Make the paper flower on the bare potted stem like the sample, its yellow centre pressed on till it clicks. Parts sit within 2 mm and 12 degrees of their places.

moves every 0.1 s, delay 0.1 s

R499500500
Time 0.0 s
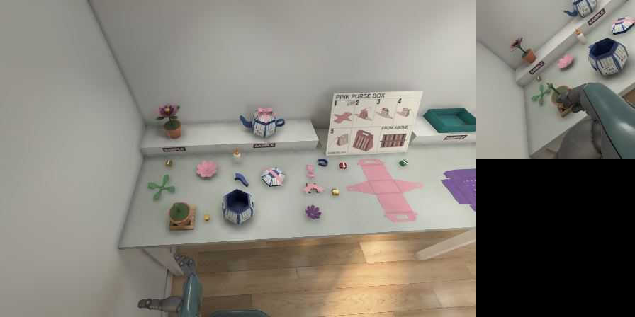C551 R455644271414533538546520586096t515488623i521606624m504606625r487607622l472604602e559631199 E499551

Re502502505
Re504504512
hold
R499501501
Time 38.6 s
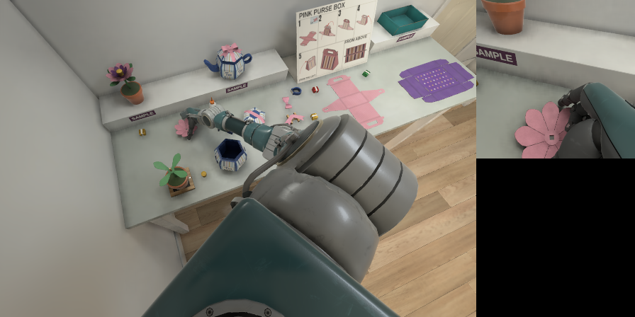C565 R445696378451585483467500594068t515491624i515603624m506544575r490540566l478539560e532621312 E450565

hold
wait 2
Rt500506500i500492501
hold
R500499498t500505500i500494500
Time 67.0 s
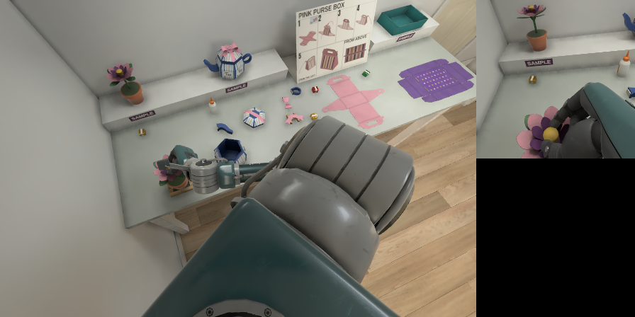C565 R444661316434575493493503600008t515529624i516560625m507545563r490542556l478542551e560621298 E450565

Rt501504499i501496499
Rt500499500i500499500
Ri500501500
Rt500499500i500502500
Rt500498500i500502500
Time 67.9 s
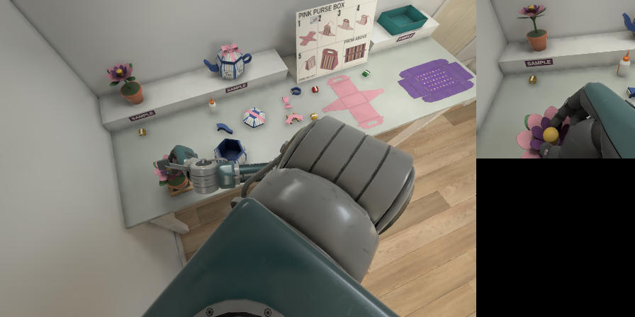C565 R444661316434575493493503600015t515525624i515565626m507545564r490542556l478541551e560621298 E450565

Rr500500505
R500497499
R500491499m499500502r500500502l500500502
R500486499r500500502
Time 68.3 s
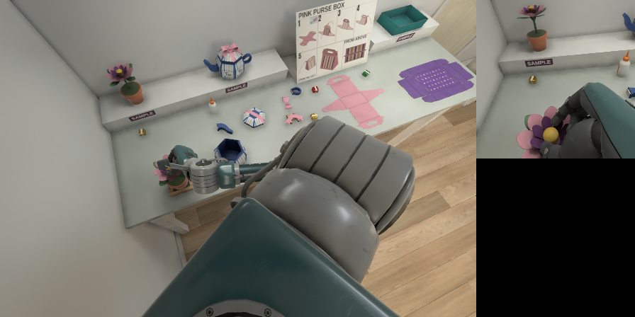C565 R444660316434575493493503600014t515527624i515567626m507545568r490540562l479539556e560621298 E450565

R500486498m500500502r500500502l500500502e501496507
R500489498m500500502r500500502
Rm500500502l500500502
Rm500500502r500500501
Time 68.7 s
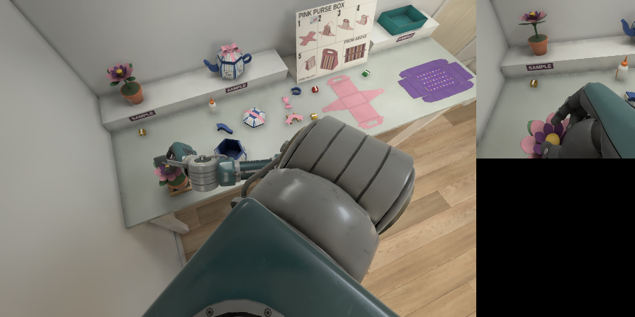C565 R444655316434575493493503600014t515527624i515567626m506545570r490540565l478539558e560620300 E450565

Rm500500502
hold
Rt500505500i501493500m500499502
hold
Rt500505500i501493500
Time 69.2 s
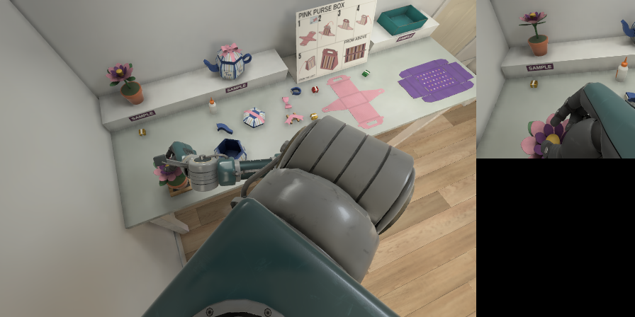C565 R444655316434575493493503600009t515529624i515563626m506544574r490540566l478539559e560620300 E450565

Rt500504500i501493500
Rt499504500i500493500
Rt499504500i500493499
Rt500505500
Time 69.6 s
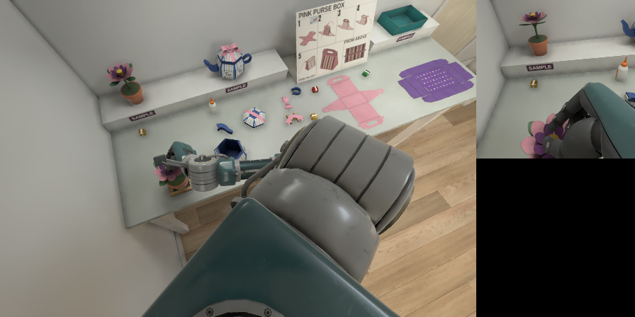C565 R444655316434575493493503600000t515535624i516555626m506543574r490540566l478539559e560620300 E450565

Rt500505500
R500501498501500501500t500505500i500499500
R501505497503500501500t500505500i500499500
R502508496504500501500t501509497i502490497m500500499
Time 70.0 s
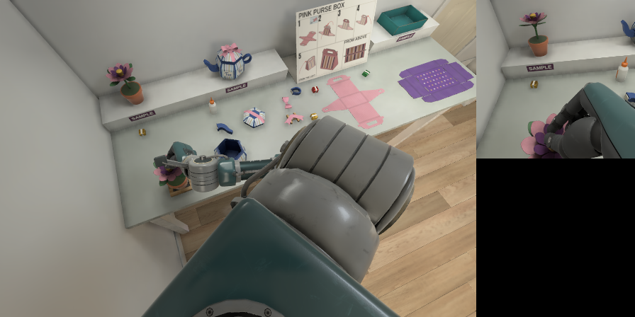C565 R444655316434575494493502600000t515539625i516552626m506543574r490540566l478539559e560620300 E450565

R501508497t502522491i504477490m500500497r500500497l501500498
R500507498t502514494i503485494l501501497
R500506499t501505498i501495498m500500497r500500497
R500508499t500503498i499496498m500500497r500500497l500500498
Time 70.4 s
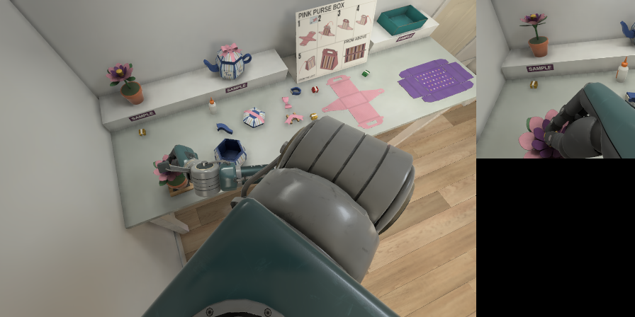C565 R444658316433574496493499600000t516541624i520550626m506543571r490540563l479540557e561621298 E450565

R500510500i498496498m500500497l500500498
R500512499t499507497i500492497r499501498
R501515499m500501500r499501500l501500500
R501516498t499509498i500492497m500500501r500500501l500500501
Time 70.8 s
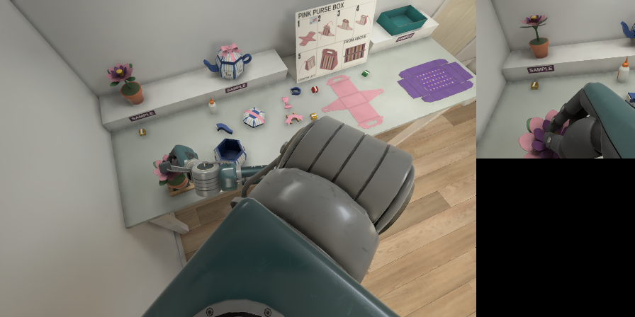C565 R444659316432573496493498600000t516539624i518551625m506543568r490541560l479540555e561621298 E450565

Rt499509498m500500502r500500502
hold
hold
R500506499499500498500l501500501
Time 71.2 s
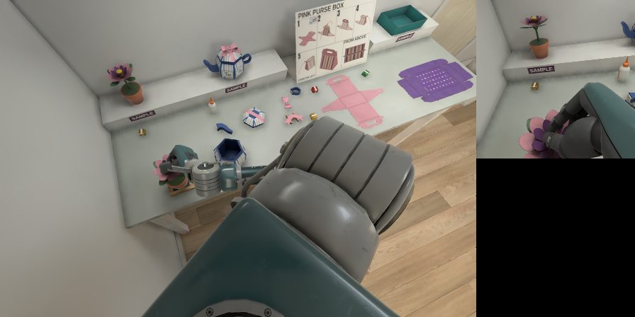C565 R444659317431572496493498600000t516539625i518551625m506544570r490541562l478540556e561621297 E450565

R500495499500500499500t499495501i499507502m500500501r500500501e502497504
R500480497500500500500t498468502i497534503m500500503r500500502l500500502e503495507
R501466494500500502500t500454500i498551499m500500504r500499503e504494508
R508468481500500502500t500458497i499542496r500500502l500500502e509496498
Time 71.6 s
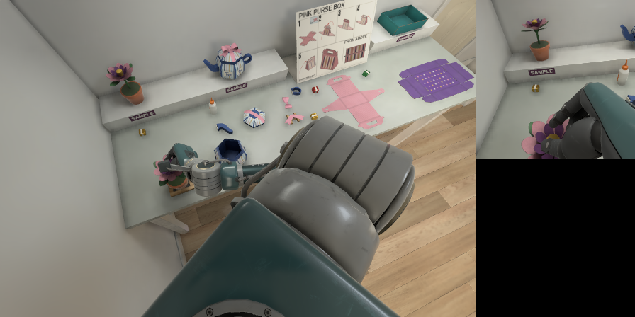C565 R445653315431572496493499600022t514521627i515572629m506544572r490541564l479540557e562620298 E450565

R514477467500500503500t501476496i501524495r500500502e516497486
R518484458500500504500l500499501e520498477
R519488456500500505500i500502499e522497474
R518490458500500505500e522496473
